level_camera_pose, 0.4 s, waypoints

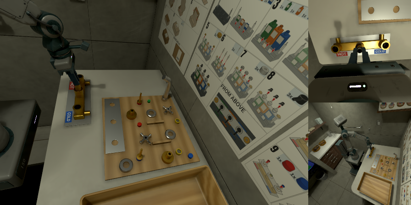R -246 437 506, 20 98 6, 29 0 -96, 14. Base. Camera 1432, 13 70 70, 98 -19 0
R439609376520598506529500404014 B500500500

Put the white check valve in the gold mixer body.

R439610376520598506529500404025
